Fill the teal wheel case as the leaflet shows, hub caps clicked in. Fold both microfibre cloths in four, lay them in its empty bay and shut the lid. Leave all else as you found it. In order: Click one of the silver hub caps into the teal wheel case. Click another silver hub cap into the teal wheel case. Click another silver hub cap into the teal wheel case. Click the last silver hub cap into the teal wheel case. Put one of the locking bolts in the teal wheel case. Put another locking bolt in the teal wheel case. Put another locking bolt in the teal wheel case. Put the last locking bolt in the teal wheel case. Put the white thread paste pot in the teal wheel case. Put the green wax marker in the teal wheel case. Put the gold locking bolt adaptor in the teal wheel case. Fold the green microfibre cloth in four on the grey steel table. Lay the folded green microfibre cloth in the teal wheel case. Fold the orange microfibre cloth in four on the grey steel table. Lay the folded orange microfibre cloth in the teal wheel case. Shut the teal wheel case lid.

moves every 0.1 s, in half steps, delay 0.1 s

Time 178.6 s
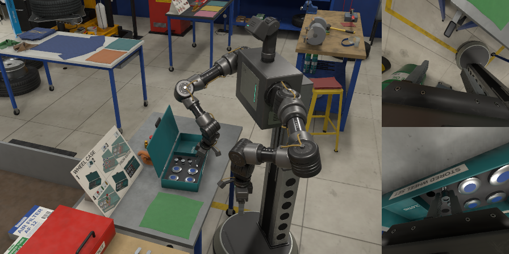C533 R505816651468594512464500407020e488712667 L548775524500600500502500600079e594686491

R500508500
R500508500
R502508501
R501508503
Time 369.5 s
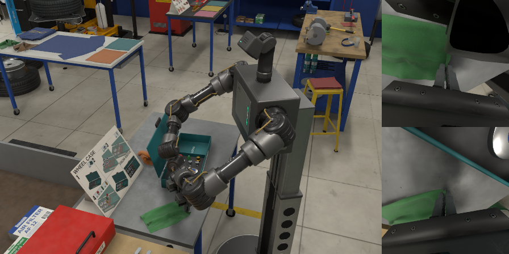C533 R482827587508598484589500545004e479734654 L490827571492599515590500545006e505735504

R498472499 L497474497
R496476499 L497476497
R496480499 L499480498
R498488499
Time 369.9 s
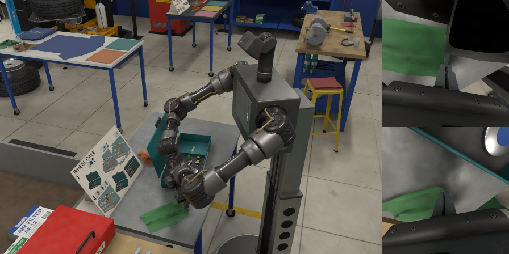C533 R481821587508598484589500545003e477731655 L489821570492598515590500544004e504733502

L500496500
hold
hold
R494484498 L495486497
R487468494 L488468493
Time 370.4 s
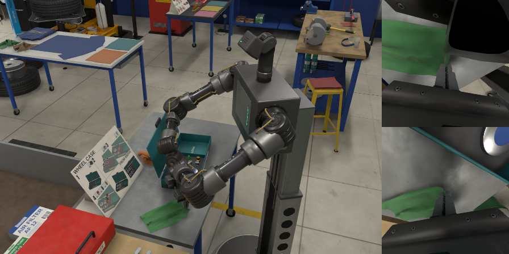C533 R481820587508598484589500545003e477731654 L489820570492599515590500544004e504732502

R480450490 L480450489
R478440488 L479440486
R474432489 L477432486
R476432489e477440486 L478430488e478444490
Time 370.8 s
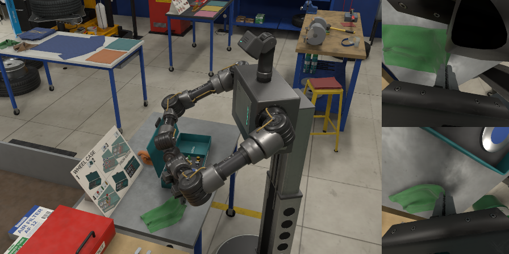C533 R477811585508598484589500545003e474725654 L485811569492598516590500544004e501726500

R481428493502502499500e474430487 L482428491e472426495
R487426494e478432490 L488428493e474422495
R493426496e481430495 L493426494e478426496
R496426499e482426497 L499428498e480422499
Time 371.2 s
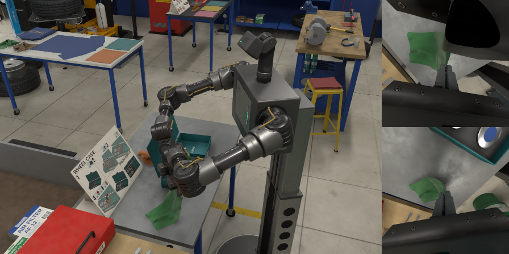C533 R473796583508598485590500544003e470712652 L481796567492598516590500545004e496712498

R500424500e484420500 L500426500e483420502
R501426502e487426501 L502426501e487414503
R503424503e491426504 L504424501e491418502
R505424503e495422505 L506426502e495430503
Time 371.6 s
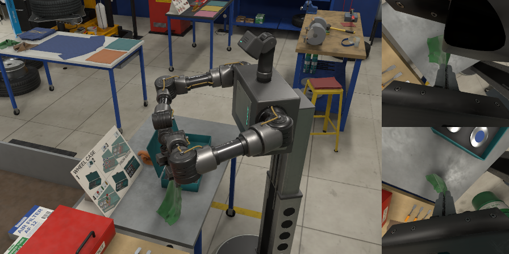C533 R473781582508599485590500544003e466697651 L481781566492598516590500545004e493696498

R509426505e497422505 L509428505e496424507
R509426505e500418506 L511428505e498418506
R511430507e502430509 L511430505
R511436507e504442507 L511436505
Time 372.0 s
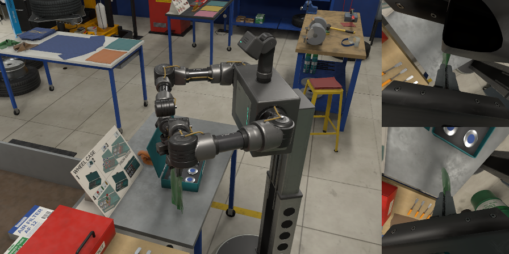C533 R474765583508599485590500544003e466681652 L482765567492598515590500545004e492679499

R509450506 L510452503
R505466503 L506466502
R501482502 L502484501
L500494500
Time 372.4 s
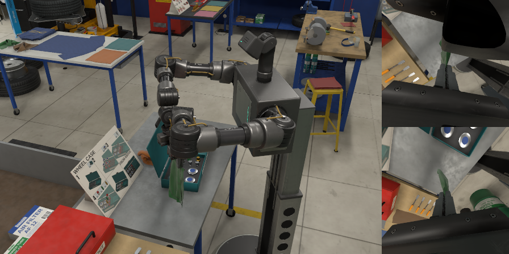C533 R476755584508598485590500544003e466672654 L484755568492598516590500544004e493671499

hold
hold
R502502501
hold
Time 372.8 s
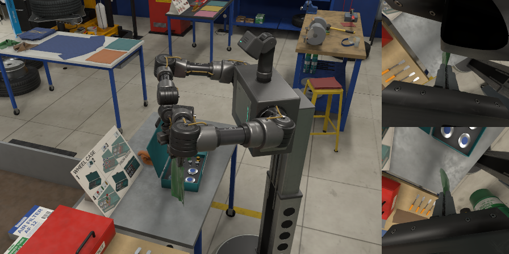C533 R476754584508599485590499544003e466671654 L484754568492598516590500544004e493670499

hold
hold
L500502500500498500500
hold
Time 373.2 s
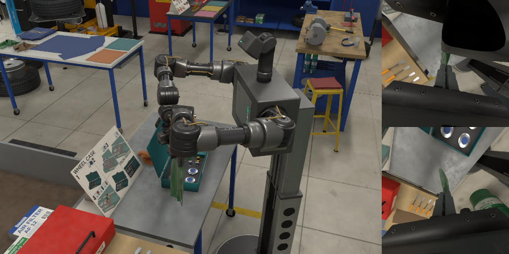C533 R476754584508599485590499544003e466671654 L484754568492598516590500544004e493670499

hold
hold
hold
hold
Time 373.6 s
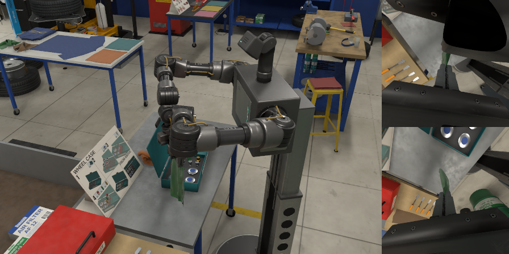C533 R476754584508599485590499544003e466672654 L484754568492598516589500545004e493670499

hold
hold
hold
hold
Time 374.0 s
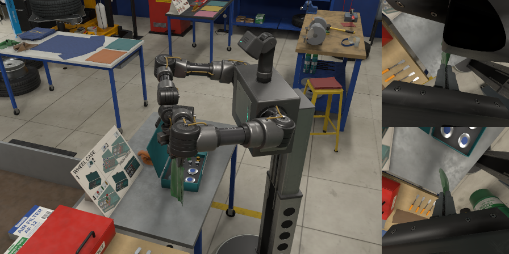C533 R476754584508599485590499544003e466672654 L484754568492598516589500545004e493670499

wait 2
B500500498
B500500492
B500500482
B500500470
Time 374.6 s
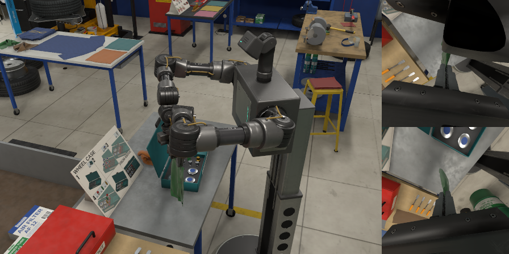C533 R476754585508599485590499544003e467672655 L484754569492598516590500545004e492670500

R499498506 B500500459
B500500450
R499500506 L501500504498502500500 B500500442
R501500504 L502500502 B500500434
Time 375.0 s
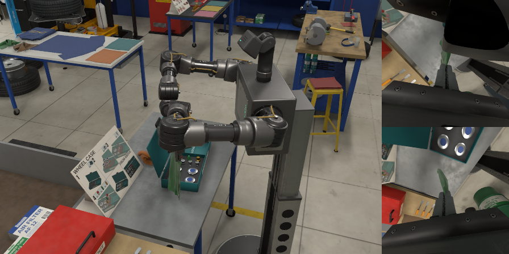C533 R475754598506599484594499533003e474671668 L481754581494598517594500534004e482670511

B500500428
B500500424
B500500421
B500500419
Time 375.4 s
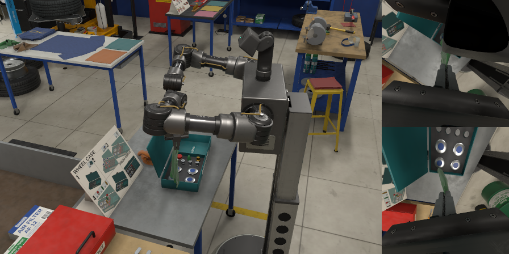C533 R477754621503599483599499513003e490672690 L479754603498598517599500513004e465670535

B500500420
B500500420
B500500424
B500500428
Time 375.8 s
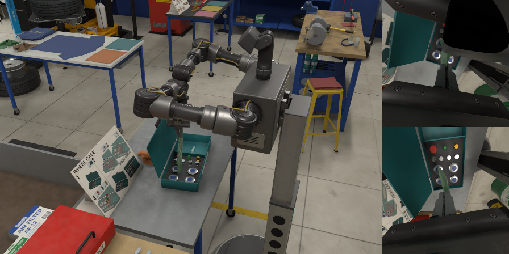C533 R485754647499598483599499489003e514672711 L483754629502599517599500490004e454670566

B500500434
B500500442
B500500451
B500500460
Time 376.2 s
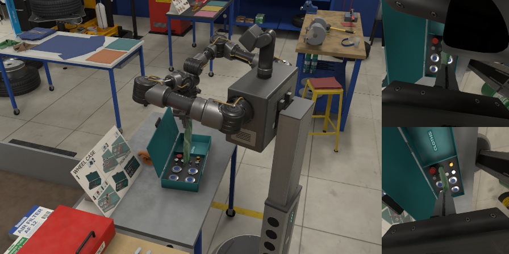C533 R495754665496598483596499472003e538672723 L490754647505599516596500472004e450670593

B500500470
B500500482
R498500497 L497500495 B500500492
L497500495500500500500
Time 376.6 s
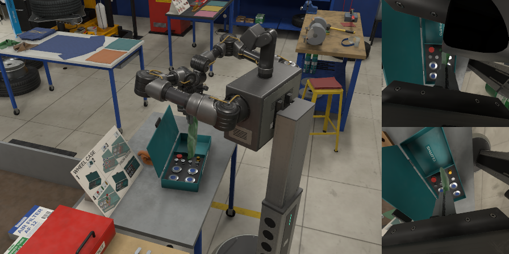C533 R503754675494598484592499461003e549672727 L496754658506599516592500461004e450670606

hold
hold
R501498502
hold
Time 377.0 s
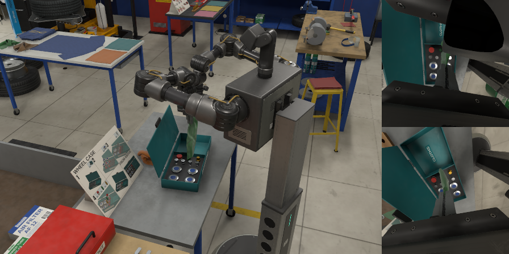C533 R503754674494599484592499461003e550672727 L496754658507598516592500461004e449670606

hold
hold
hold
L500500500500500500500
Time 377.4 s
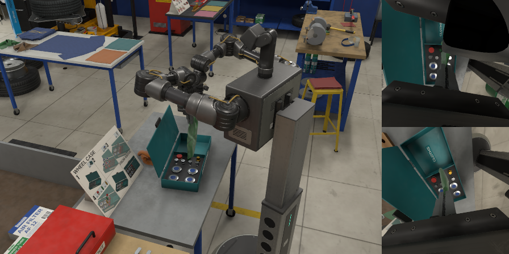C533 R503754675494598484592499461003e549672727 L496754658506598516592500461004e449670606

hold
hold
hold
hold
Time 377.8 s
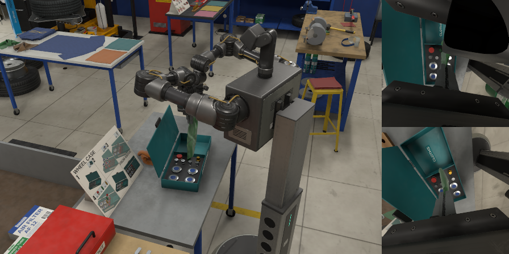C533 R503754675494599484592499461003e549672727 L496754658506598516592500462004e449670606

hold
R504500509500498500500 L506500508500498500500
R509500520500496500500 L512500518500496500500
R518500534500494500500 L522500531500494500500
R522500543500492500500 L526500541500492500500
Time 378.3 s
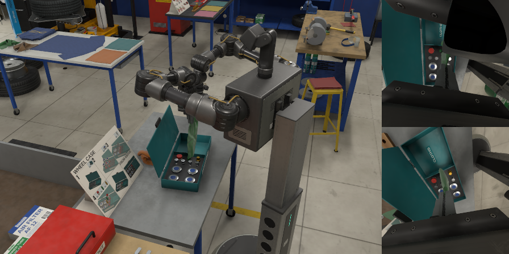C533 R504754676494599484593499462003e551672728 L497754659506598516593500463004e450670608

R523502547500490500500 L529502546500492500500
R522502546500492500500 L528502544500492500500
R521500544500492500500 L527502542500492500500
R519500542500492500500 L526500541500492500500e536484541
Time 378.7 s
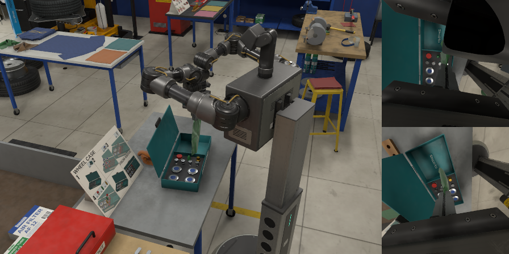C533 R508754685495598483595499468003e557672734 L503754668505598516595500468004e456671617

R521500544500490500500 L526500541500492500500e540472540
R523502545500490500500 L527500542500490500500e539480539
R523502545501492502500 L528502544500490500500e535496537
R521504544501492502500 L527504542500492500500
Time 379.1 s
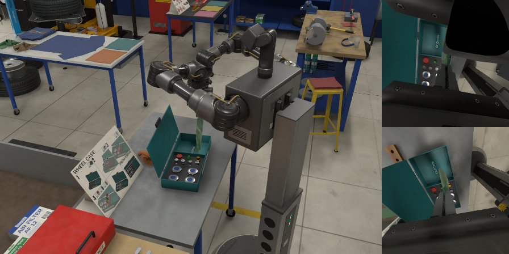C533 R512754693496598483597499474003e564671739 L507755676504599516596500474004e464668625

R518512541500492500500 L524512539502492499500
R517522535500492500500 L522522531502494499500
R514534520 L515534519500496500500
R507538507 L509538506
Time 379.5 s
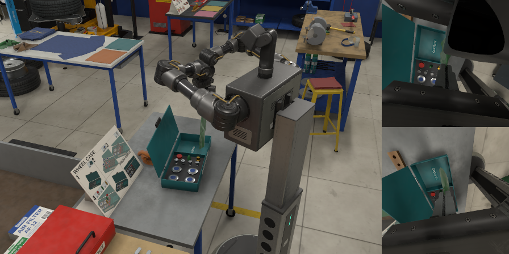C533 R517757703496598483598500480003e570673743 L513757685504598517598499480004e470670632

R504532499 L504534499
R502524499 L503524498
R502520499e495506496 L501520497
R502520499 L502520499
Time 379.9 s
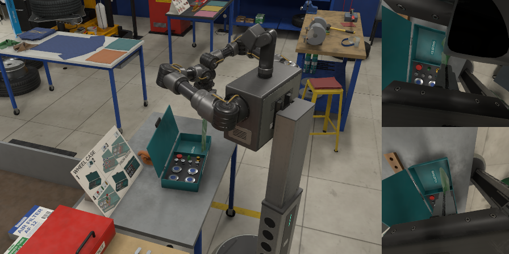C533 R518764704497598483598500481003e571677744 L514764686503599517598500481004e472675634

R502518499 L502520499
R503520501 L502520499
R501520502 L500520500e497522499
R500520500 L500520500
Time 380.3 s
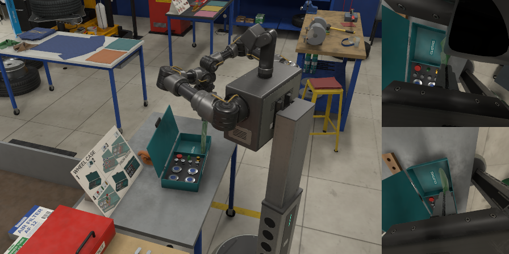C533 R518768704496598483598500481003e571679744 L515768686503599517598500481004e472678635

R499512498 L500512500
hold
hold
hold
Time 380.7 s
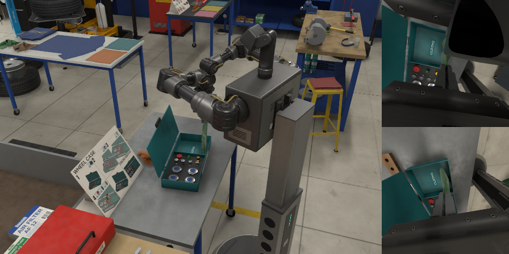C533 R518771704496598483598500481003e570682744 L515771686503599517598500481004e472681635

hold
hold
hold
hold
R489512502 L488512501
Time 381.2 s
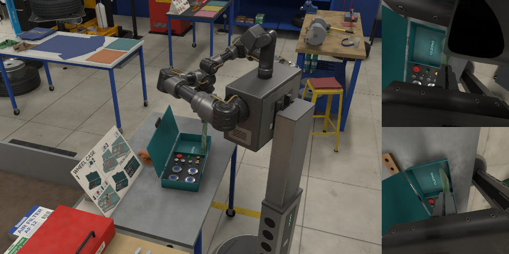C533 R518771704496598483598500481003e570682744 L515771686503599517598500481004e472681635

R478524508 L478526503
R471532508 L469534504
R468532507502500499500 L467534505
R470534506 L469534504
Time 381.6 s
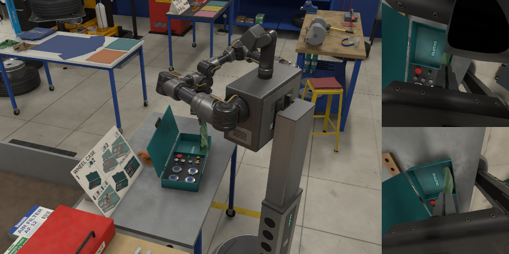C533 R514776705497598483598500481003e568684742 L510776687503599517598500481004e470684634

R472532505 L471532503
R472530505 L471530503
R472530505 L472530505
R471532508 L470532506
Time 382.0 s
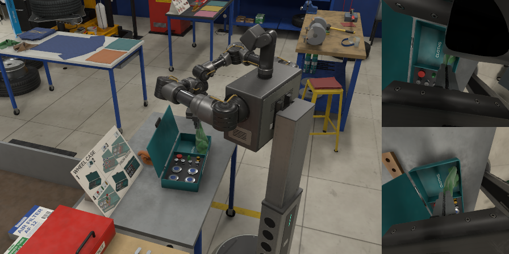C533 R508783706497599483598500481003e562689739 L504783688504599517598500481004e468689632

R470532506 L469532504
R470532506 L471532503
R470532506 L472532505
R470530506 L472532505
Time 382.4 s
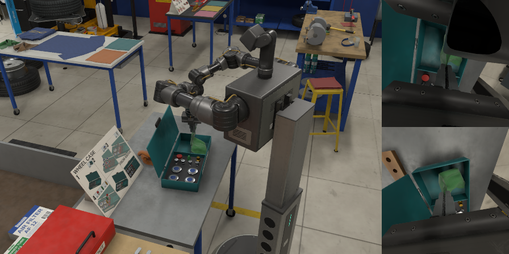C533 R501789707497599483598499481003e557694735 L498789690504599517598500481004e467694631

R472532505 L472532505
R473530506 L470530506e501514497
R470532506 L470532506e501514494
R470530506 L472532505e501518494
